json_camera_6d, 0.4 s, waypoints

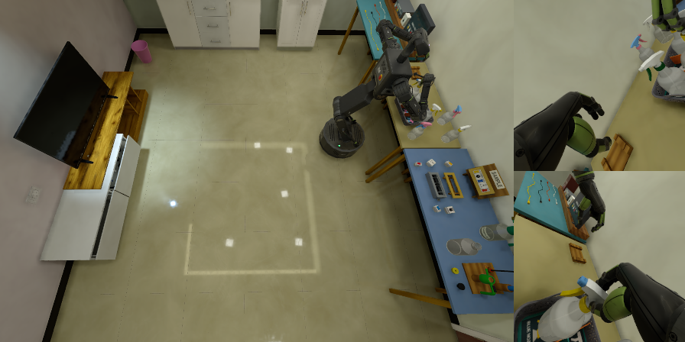R 1490 -796 1905, 25 24 94, 59 -80 5, 16, tips 16 30 125, 24 60 126, 7 61 125, -11 43 56, -22 42 51. L 1545 -1055 1992, 39 32 87, -81 -33 48, 41, tips 15 -18 124, 24 -75 125, 6 -75 125, -10 -40 66, -21 -39 60. Base. Camera 2482, 2 -38 -93
{"right": {"position": [1.490, -0.796, 1.905], "rotation": [-0.764, -0.544, 0.347, 0.594, -0.803, 0.049], "gripper": 0.016, "thumb": [0.016, 0.030, 0.125], "index": [0.024, 0.060, 0.126], "middle": [0.007, 0.061, 0.125], "ring": [-0.011, 0.043, 0.056], "little": [-0.022, 0.042, 0.051]}, "left": {"position": [1.545, -1.055, 1.992], "rotation": [-0.440, 0.889, -0.129, -0.811, -0.332, 0.483], "gripper": 0.041, "thumb": [0.015, -0.018, 0.124], "index": [0.024, -0.075, 0.125], "middle": [0.006, -0.075, 0.125], "ring": [-0.010, -0.040, 0.066], "little": [-0.021, -0.039, 0.060]}, "base": [0.000, 0.000, 0.000]}

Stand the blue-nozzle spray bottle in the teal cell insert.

{"right": {"position": [1.489, -0.791, 1.922], "rotation": [-0.764, -0.544, 0.347, 0.594, -0.803, 0.050], "gripper": 0.001, "thumb": [0.018, 0.046, 0.120], "index": [0.022, 0.051, 0.123], "middle": [0.006, 0.055, 0.123], "ring": [-0.011, 0.043, 0.056], "little": [-0.021, 0.041, 0.052]}, "left": {"position": [1.545, -1.055, 1.992], "rotation": [-0.440, 0.889, -0.128, -0.811, -0.331, 0.483], "gripper": 0.042, "thumb": [0.015, -0.018, 0.124], "index": [0.024, -0.075, 0.125], "middle": [0.006, -0.075, 0.125], "ring": [-0.010, -0.040, 0.066], "little": [-0.021, -0.039, 0.060]}, "base": [0.000, 0.000, 0.000]}
